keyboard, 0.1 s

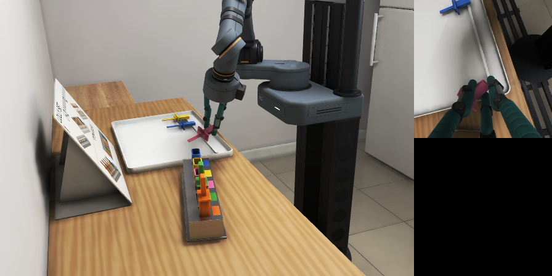R -1 467 1265, -17 91 38, 74 -14 66, 25. Base. Camera 568, -2 37 93, 100 4 0

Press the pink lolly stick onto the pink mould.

> r7 s7 i3 q3 j1 x25
